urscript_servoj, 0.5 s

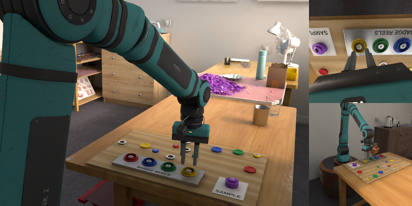R joints 21 7 114 0 59 -20, 634 -216 60, 0 0 -100, 0 100 0, 27. Camera -244 -292 508, 94 21 -29, 22 -97 3
servoj([0.3588, 0.1177, 1.9849, -0.0022, 1.0371, -0.3572])
rq_move(193)

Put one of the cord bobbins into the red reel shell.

servoj([0.2808, 0.2726, 1.7691, -0.0016, 1.0993, -0.2794])
rq_move(153)
